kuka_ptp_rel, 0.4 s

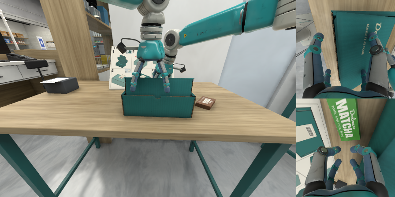R joints 88 28 -82 51 -90 57 91, 677 -100 67, 36 20 -91, -64 76 -8, 36, tips 0 -25 123, 24 0 123, 0 25 123, -25 0 123. L joints 101 16 -82 69 -85 82 109, 500 -39 123, 10 -1 -100, 80 60 7, 126, tips 0 73 123, 72 0 123, 0 -72 124, -74 0 123. Torso joints 367. Base. Head -4 24. Camera 170 -7 211, 91 -7 -41, -7 -100 0

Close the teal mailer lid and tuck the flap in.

R: GRIP(36.9)
L: PTP_REL {A1 -1.69, A2 -3.55, A3 1.04, A4 -9.18, A5 5.05, A6 4.46, A7 -6.58}
